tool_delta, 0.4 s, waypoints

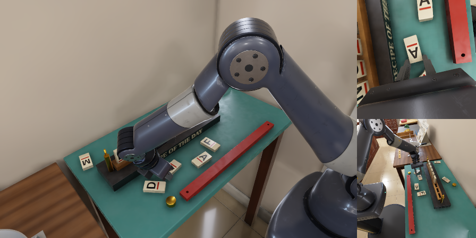R -66 609 489, 27 91 32, 76 1 -65, 35. Camera 626, -2 62 78, 100 3 0

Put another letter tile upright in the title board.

R502499496500500500487
